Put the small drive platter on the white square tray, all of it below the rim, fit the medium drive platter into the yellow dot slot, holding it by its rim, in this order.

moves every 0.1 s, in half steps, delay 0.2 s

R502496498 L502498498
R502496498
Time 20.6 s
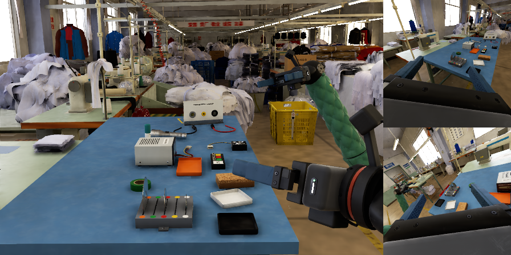C512 R566530566422507438441525577110e674631579 L528543380440507580578528556110e615650348

R497498492
R488500485500498496500
R480502480499498494500e480494498
R471504471499498492500e471494495
R462508464499498490500e467494496 L502498498
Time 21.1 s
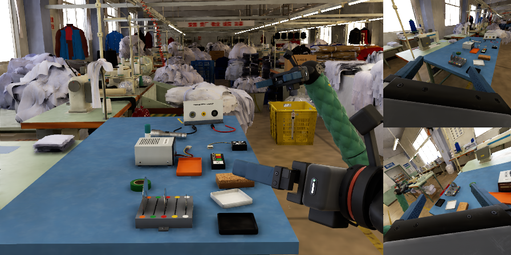C512 R564531565422508438441526577110e674630579 L528543379440507580578528556110e615650348

R455510457501496488500e464490498
R450512447500496486500e457486497
R445514440500496484500e455484497
R440516432500498482500e449482496
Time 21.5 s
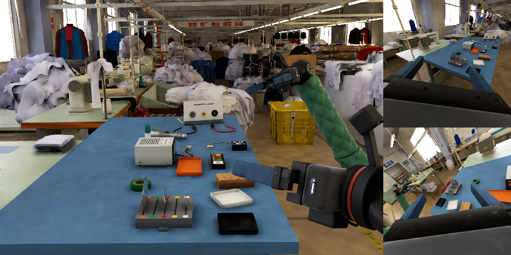C512 R554533556425514436442532575110e667628579 L528543380440507580578528556110e615650348

R435518425502498482500e445478494
R434520417504498479500e441474494
R436522414506498479500
R433526407508500477500
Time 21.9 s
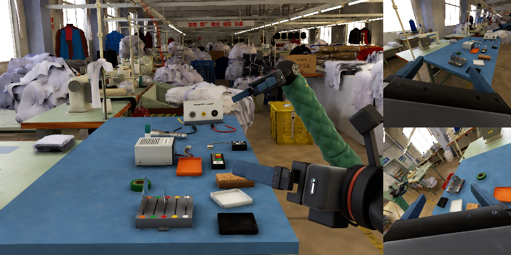C512 R540538541429525434445539574110e657624578 L528543379440507580578528556110e615650348

R437528404508502477500
R441530404510502479500e437462491
R441534402512504479500e437456493
R447534405514506480500e437454491
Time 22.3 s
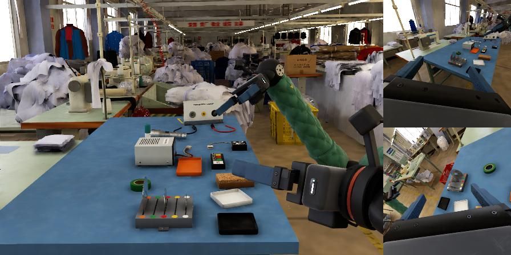C512 R525545521435540436452544576110e643617577 L528543380440507580578528556110e615650348

R451538407516506480500e436452489
R454540413518508480500e438450489
R459540420520510484500e443448490
R462542428521512486500e444448488
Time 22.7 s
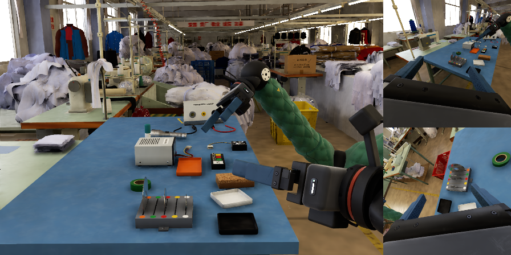C512 R513554501440557444463542583110e630607576 L528543379440507580578528556110e615650348

R467542435521514488500e448450488
R472540445521514490500e452450487
R473540453521514492500e456448489
R474538463519514494500e461450490
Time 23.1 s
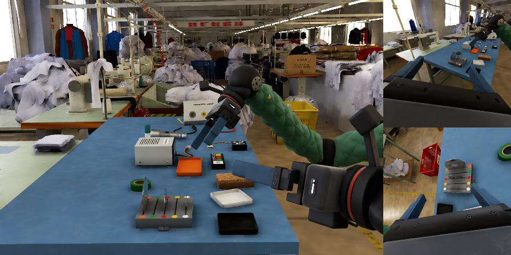C512 R504564486442571459475532591110e619595574 L528543379440507580578528556110e615650348

R479536472520514496500e465454490
R480534480520514498500e469456491
R482528486518514498500e473458493
R485526490516512500500e475462491
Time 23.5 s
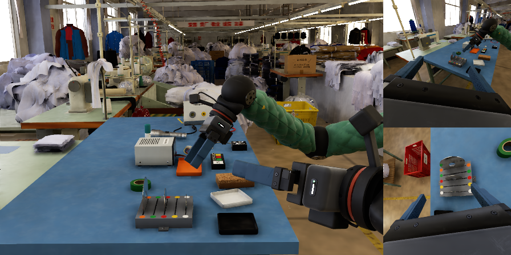C512 R498573478442579477486518597110e610584573 L528543379440507580578528556110e615650348

R487522493514512500500e479468490
R490518499512510501500e481472490
R490512501510508503500e485476494
R494510501508506501500e487482493
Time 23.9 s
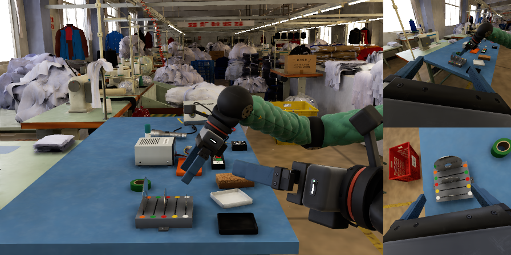C512 R495579477441580491495508600110e606575572 L528543379440507580578528556110e615650348

R496506500506506501500e489490491
R498504502504504502500
R500500502
R500498500502500500500
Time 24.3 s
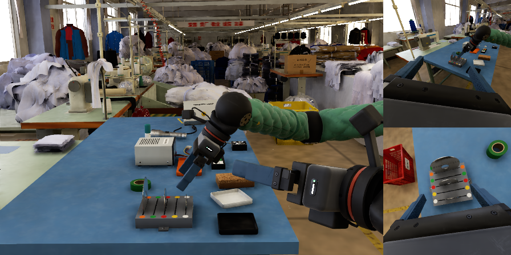C512 R493582477440580500501501600110e603570571 L528543379440507580578528556110e615650348

hold
R502496500
hold
hold
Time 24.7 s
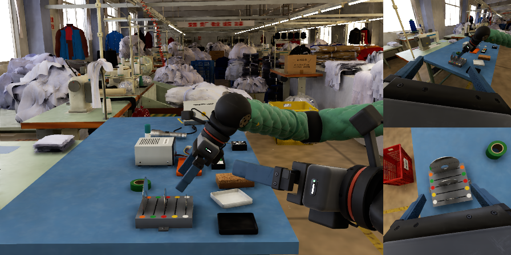C512 R492582477440580501501500600110e603569571 L528543379440507580578528556110e615650348

hold
R504494500
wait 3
R504506500500500500460
R506520501500500500460
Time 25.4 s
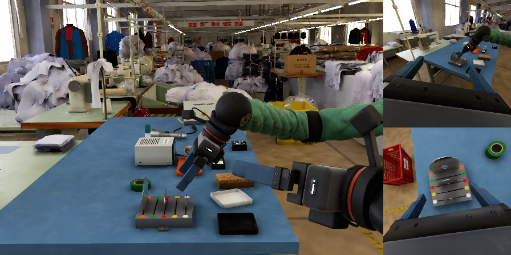C512 R493582477440580501501500600110e603569571 L528543379440507580578528556110e615650348

R508536503500500500460
R508548503500500500460e510522503
R508550501500500500480
R506540499
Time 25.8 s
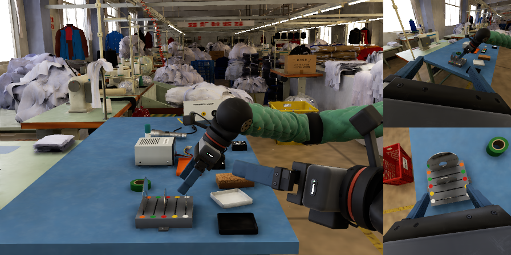C512 R494587478440580501501500600078e604572572 L528543379440507580578528556110e615650348

R504530500
R502516500
R502504500
hold
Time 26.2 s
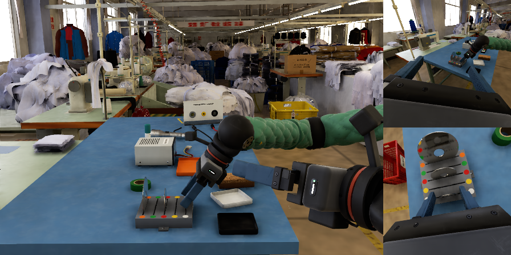C512 R494597478440580501501500600058e607575573 L528543379440507580578528556110e615650348

hold
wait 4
R502498500
R500500500500500502496
hold
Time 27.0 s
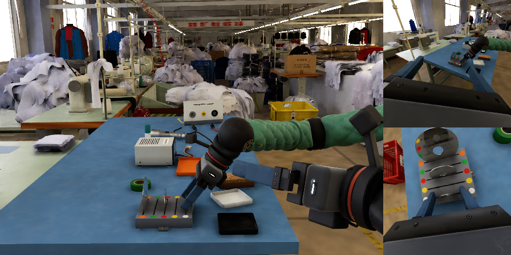C512 R494598478440580501501500600058e607576573 L528543379440507580578528556110e615650348

R502498500500500500496
R502496500500500500496
hold
R502496500500500500496
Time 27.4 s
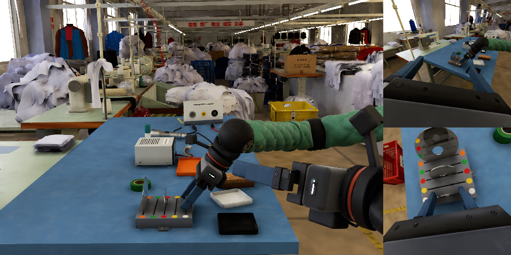C512 R494598478440580501501500600054e607576573 L528543379440507580578528556110e615650348

R502496500500500500496
R502496500500500500496
hold
R502498500500500500496
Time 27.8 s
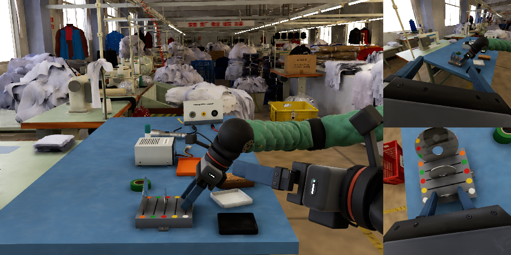C512 R494598478440580501501500600048e607576573 L528543379440507580578528556110e615650348

R502498500500500500505
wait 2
R502486500
R502476500
R502466500
R506462501500502502500
R522460518501510506500
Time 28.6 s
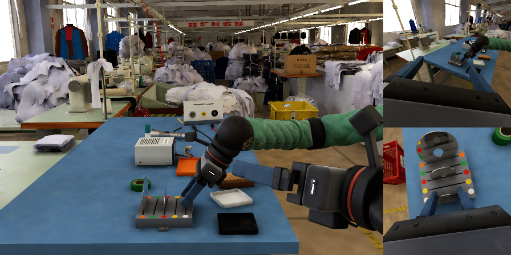C512 R494596478440580501501500600047e607575573 L528543379440507580578528556110e615650348

R538464538501518510500
R552476555503524512500
R559490562504528514500
R561498564504530516500
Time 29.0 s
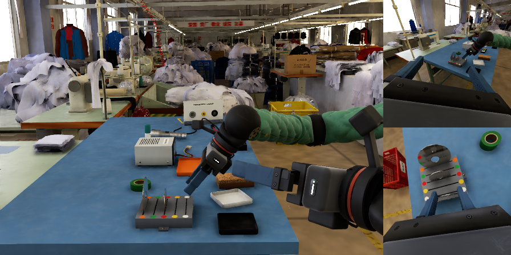C512 R498588482437577505508500600047e609573576 L528543379440507580578528556110e615650348

R561498564504530516500e544506537
R557500558504528514500e540504532
R550506551503524512500e535508524
R534512534503516508500
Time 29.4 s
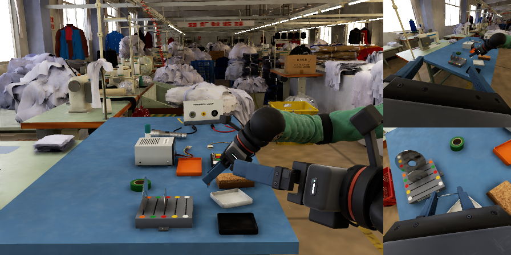C512 R510587495432570520527499596047e619574586 L528543379440507580578528556110e615650348

R518512516502508504500
R508508503
hold
hold
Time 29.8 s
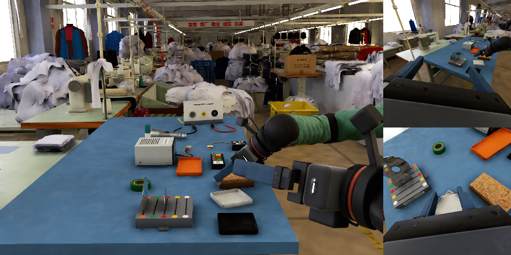C512 R519590504430564531541500591047e626575590 L528543380440507580578528556110e615650348

R502496500
hold
hold
hold
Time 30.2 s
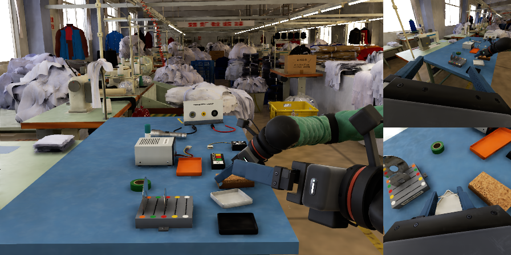C512 R519590505430564532542500591047e626575590 L528543380440507580578528556110e615650348

hold
R500496496
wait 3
R502510498
R502522498
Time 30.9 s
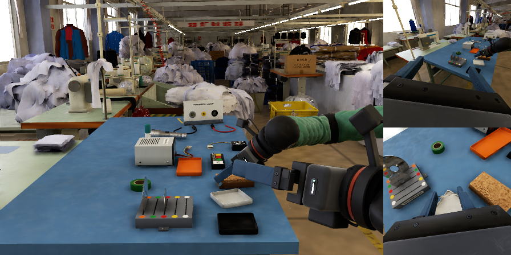C512 R519590504430564532541500591047e626575590 L528543379440507580578528556110e615650348

R504530498
R506532497
R511526495
R515512492
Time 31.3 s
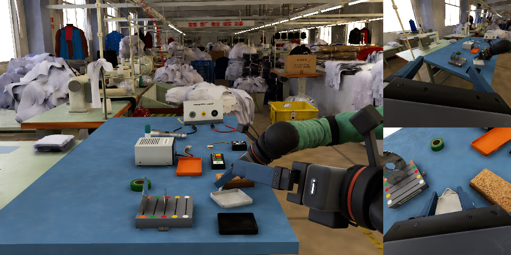C512 R519594504430564532542500591047e627578590 L528543379440507580578528556110e615650348

R517506492
R517506492
R517510492
R515512492
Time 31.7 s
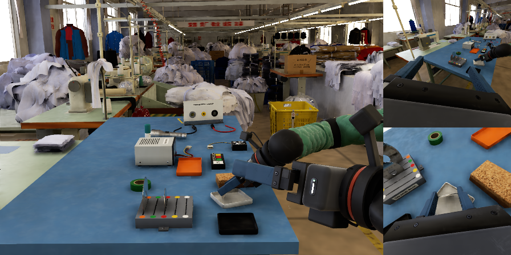C512 R522599503430564532541500591048e628580590 L528543379440507580578528556110e615650348

R511512495
R508510495
hold
R502500498
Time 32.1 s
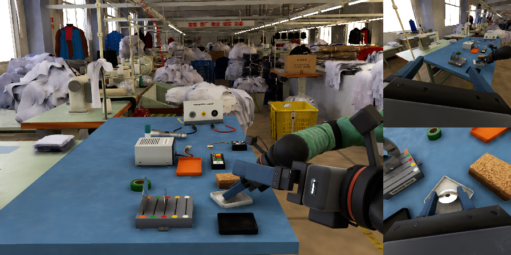C512 R525602502430564532541500591048e629582590 L528543379440507580578528556110e615650348

hold
hold
R502496500500500500510
R502496500500500500507
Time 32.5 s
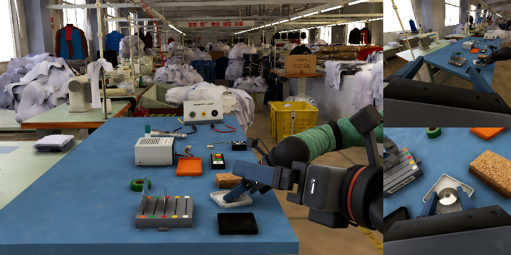C512 R525603501430564532541500591047e629582590 L528543379440507580578528556110e615650348

hold
hold
hold
hold
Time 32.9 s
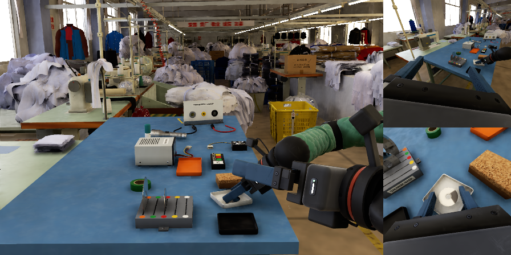C512 R525603502430564532541500591054e629582590 L528543379440507580578528556110e615650348

R502486498
R500472498
R495452494500498500500e483482496
R485440488500496500500e473474491
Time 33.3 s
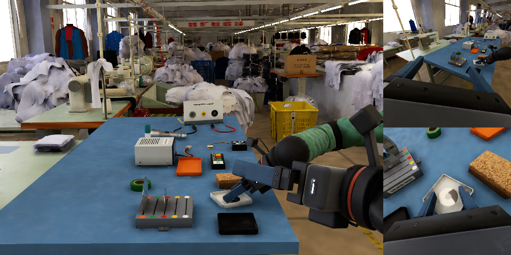C512 R525602502430564532542500591054e629582590 L528543379440507580578528556110e615650348

R459446472500488498500
R433462457500478496522
R418476447499474494500
R418484447499474494500
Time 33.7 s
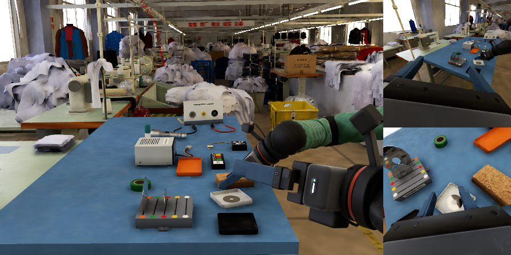C512 R520592499430565529537500593054e624577588 L528543379440507580578528556110e615650348

R418486447498474496500
R418488447498472496500e451490457
R426488452498474496500
R437488461498480496500
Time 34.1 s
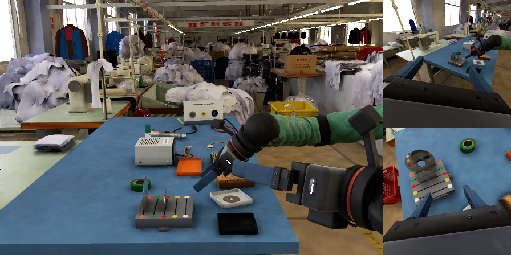C512 R502588488428568514519499598076e613575580 L527543379440507580578528556110e615650348

R457492471500486498500
R476494483500490500500
R491496493
hold
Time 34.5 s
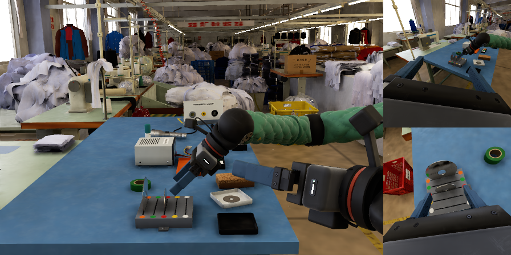C512 R488587479429571503503500600076e605572573 L528543379440507580578528556110e615650348

hold
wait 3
R502498502
hold
hold
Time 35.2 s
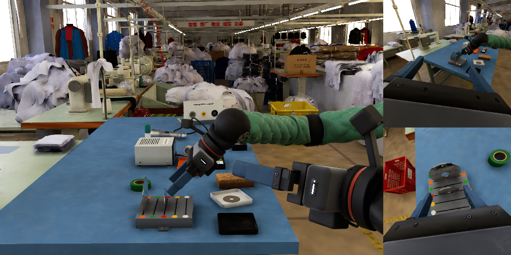C512 R486587478429571501501500600076e605572572 L528543379440507580578528556110e615650348

hold
R494506499
R484518500
R478532500
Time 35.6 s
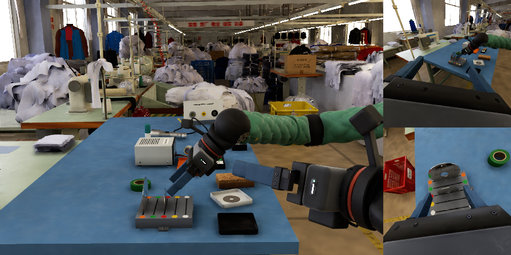C512 R486587478429571501501500600076e605572572 L528543379440507580578528556110e615650348

R480540500
R488534501
R498518500
hold
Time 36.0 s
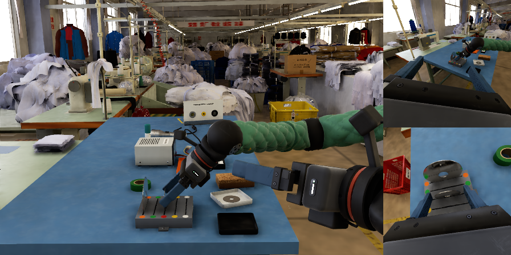C512 R481595478429571501501500600076e604575570 L528543379440507580578528556110e615650348

hold
hold
R502498500
R502498500500500500493
hold
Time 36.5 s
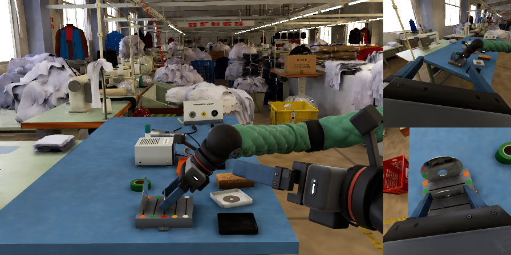C512 R481597478429571501501500600076e604577570 L528543379440507580578528556110e615650348

hold
R502496500500500500493
hold
R502496500500500500493
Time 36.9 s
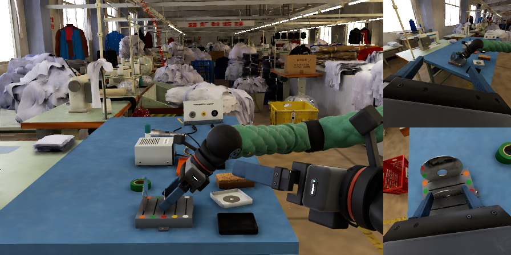C512 R481597478429571501501500600069e604577570 L528543379440507580578528556110e615650348

hold
hold
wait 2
R502488500
R502478500
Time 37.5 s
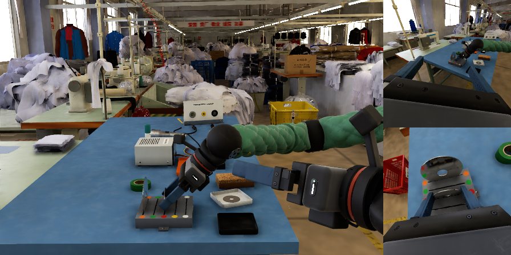C512 R481597478429571501501500600064e604577570 L528543379440507580578528556110e615650348

R502470500
R502468500e492484497
R504470500
R510476499
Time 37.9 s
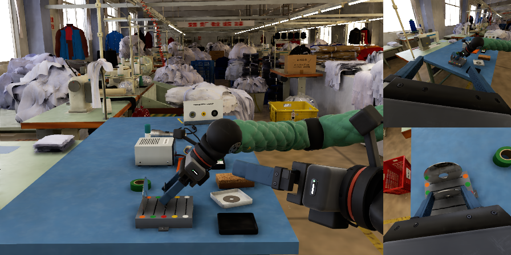C512 R481592478429571501501500600064e604575570 L528543379440507580578528556110e615650348

R524488499
R536494500
R530502499
R518510498
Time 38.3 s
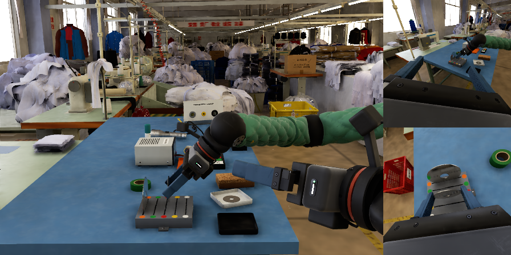C512 R484589478429571501501500600064e604573571 L528543379440507580578528556110e615650348

R506510499
R502506500
R502502500
hold
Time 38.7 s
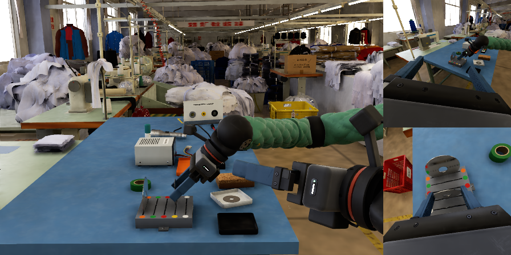C512 R488591478429571501501500600064e606574573 L528543379440507580578528556110e615650348

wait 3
R502498500
R502502500
R502504500
R502504500
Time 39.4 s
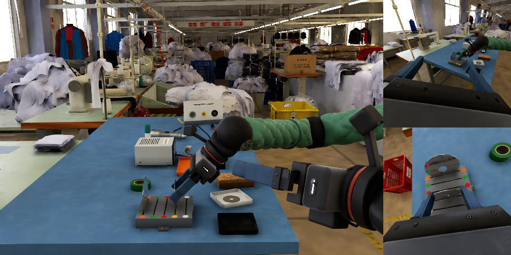C512 R488592478429571501501500600064e606574573 L528543379440507580578528556110e615650348

R504504500
R504502500
R502500500
hold
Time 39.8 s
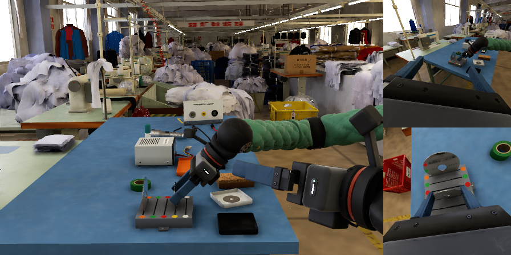C512 R488593478429571501501500600064e607575573 L528543379440507580578528556110e615650348

hold
R502502498
R502510498
R502514500
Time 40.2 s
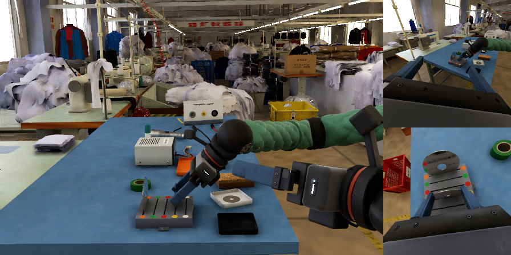C512 R488594478429571501501500600064e607575573 L528543379440507580578528556110e615650348

R500510500
R500504500
R502500500
hold
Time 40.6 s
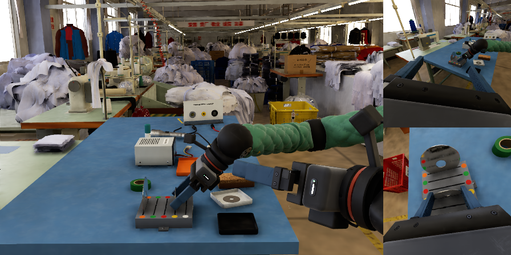C512 R488597478429571501501500600064e607577573 L528543379440507580578528556110e615650348

hold
R502498500500500500512
hold
hold
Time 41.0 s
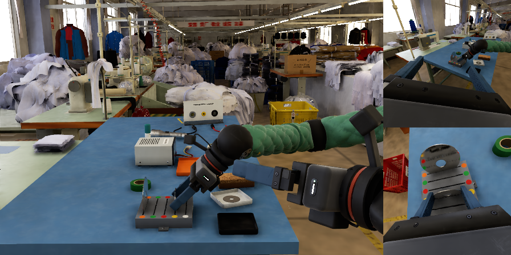C512 R488597478429571501501500600064e607577573 L528543379440507580578528556110e615650348

hold
R502490500
R502482500
R504464500
